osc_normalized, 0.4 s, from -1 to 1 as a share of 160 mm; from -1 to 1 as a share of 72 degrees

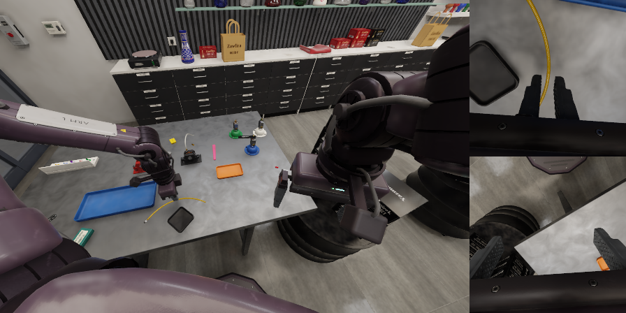R 295 -86 317, 0 0 -100, 0 100 0, 110. L 374 327 40, 0 0 -100, 86 51 0, 15. Base. Head 14 47. Camera 131 21 606, 66 16 -74, 24 -97 0

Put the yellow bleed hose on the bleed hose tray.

[0.000, 0.000, 0.000, 0.000, 0.000, 0.000, -1.00, 0.001, 0.002, -0.060, 0.000, 0.000, 0.000, 0.73, 0.000, 0.000, 0.000, 0.000, 0.000]
